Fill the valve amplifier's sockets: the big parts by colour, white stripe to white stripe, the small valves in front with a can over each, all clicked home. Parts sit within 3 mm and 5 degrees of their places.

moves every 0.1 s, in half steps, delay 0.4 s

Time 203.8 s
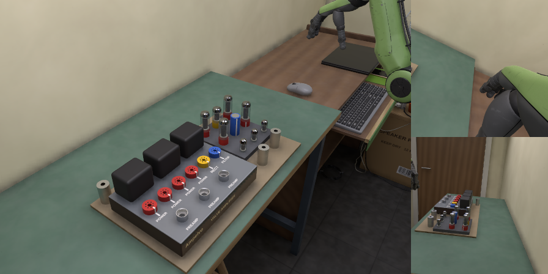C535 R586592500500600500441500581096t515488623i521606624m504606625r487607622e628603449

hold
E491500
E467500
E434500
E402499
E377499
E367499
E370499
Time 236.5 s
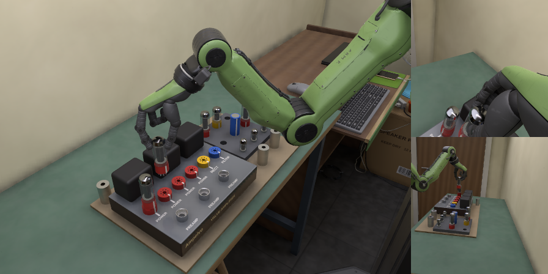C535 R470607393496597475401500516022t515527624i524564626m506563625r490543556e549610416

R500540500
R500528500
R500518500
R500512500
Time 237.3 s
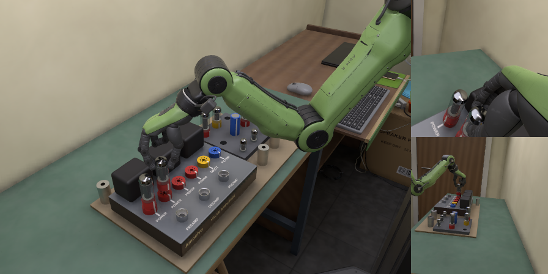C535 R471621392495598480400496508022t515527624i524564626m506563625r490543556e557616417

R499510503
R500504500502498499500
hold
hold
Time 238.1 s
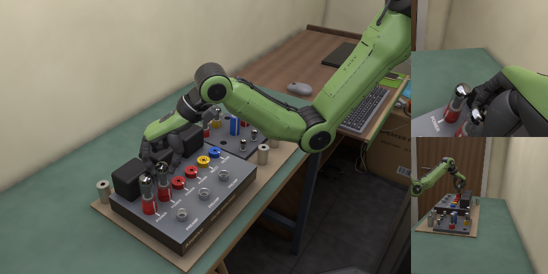C535 R471625392495598482400496504022t515527624i524564626m506563625r490543556e558616417

R501532502
Rt504533487i498484494
R501530497
hold
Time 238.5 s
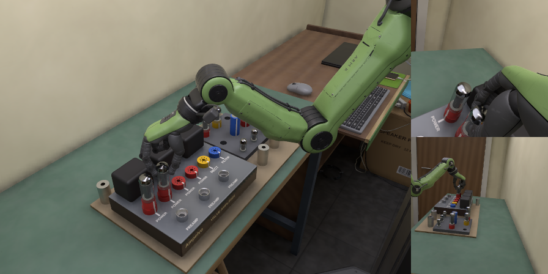C535 R471625392494598482400495504020t515528624i524563625m506563625r490543556e559617417

R501528497
R501518497
R501508497
R501502497
R501498497t502525491i497488496m498486494
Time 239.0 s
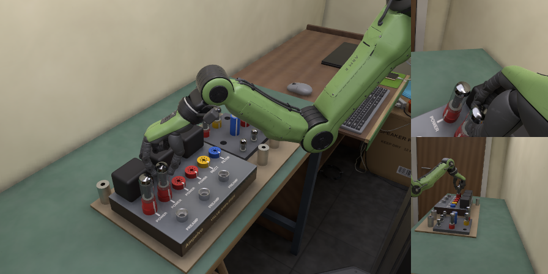C535 R471626393494598482400494504020t516529624i525563625m507564625r490543556e559617417

Rt500509498i499496499m499495498
Rt500499500i500501500m500501500
Rt501498500i501502500m501502500
Rt501497500i500503500m501503500
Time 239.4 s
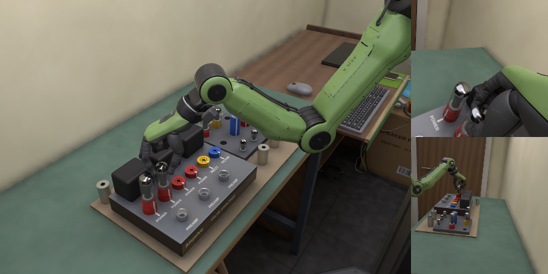C535 R471625393495598482400496504020t516529624i525564625m507564626r490543556e558617417

Rt501496500i500504500m501504500
Rt500493500i499507500m500509499r500498504
Rt499495500m499508499r500497506
Rm499504500r500497507
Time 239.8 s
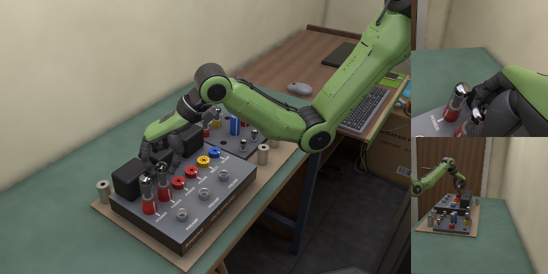C535 R471625393496598482400496504025t516526624i525566625m507566626r490543556e558617417

Ri499501500r500499506
hold
R500498500m500499500
R500490500r500500501e500492500
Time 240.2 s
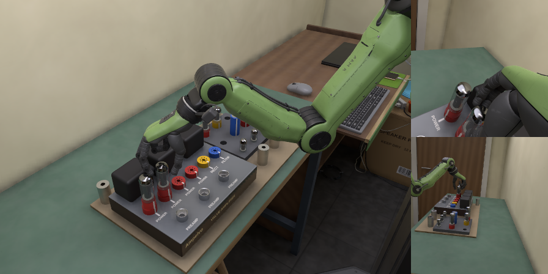C535 R471625392496598482400496504038t516521624i524573625m507575625r490541561e558617417

R500476500e500476500
R500460500e500462500
R500450500e498456501
R500448500e497456499
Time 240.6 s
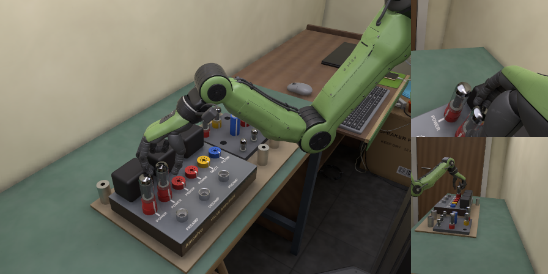C535 R471625392496598482400497504039t516520624i524573625m507574625r490540565e558617417

R500454500e498458501
R500460500e502460499
R500462500e503460501
R502464499e504460500
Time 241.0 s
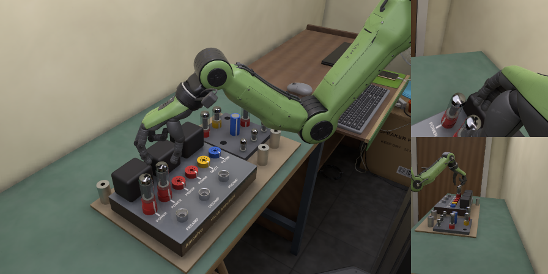C535 R471616392496598482400496504039t516520624i524573625m507574625r490540566e558610417

R502472499e507462502
R500486500
hold
hold
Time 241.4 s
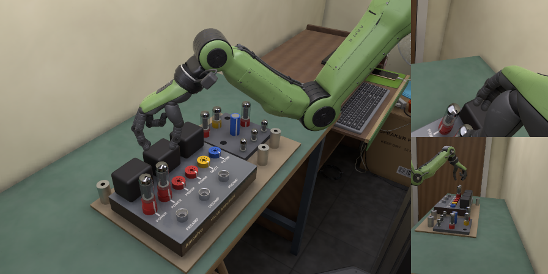C535 R471606392496598482400496504039t516520624i524573625m507574625r490540566e557600417

hold
hold
R512508526502506499500i500501500
R524518553506512498500
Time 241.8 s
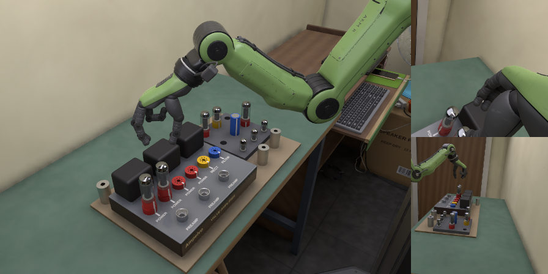C535 R471604392496598482400497504039t516520624i524573625m507574625r490540566e558595417

R535526577507516497500
R542528589508518499500
R545530592510520498500
R547530591511522496500
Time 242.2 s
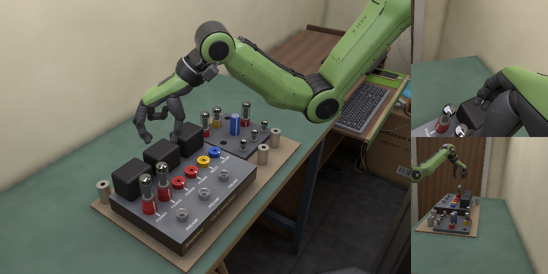C535 R472605396496599484400497507039t516520624i524573625m507574625r490540566e559596418

R547530591511522494500
R549530593511522496500
R551530592511522496500
R551530590512522493500
